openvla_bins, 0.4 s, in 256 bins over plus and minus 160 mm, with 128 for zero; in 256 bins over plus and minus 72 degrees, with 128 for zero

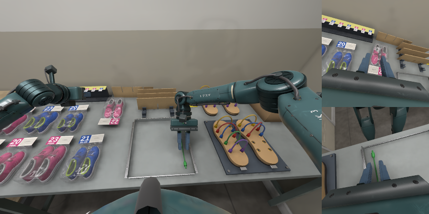R 97 172 541, 0 100 3, -100 0 -2, 21. L -344 -54 557, 1 -7 100, 100 -5 -2, 31. Base. Camera 542, 0 -75 -66

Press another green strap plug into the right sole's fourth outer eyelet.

129 133 131 128 128 127 48 128 128 128 128 128 128 71 128 128 128
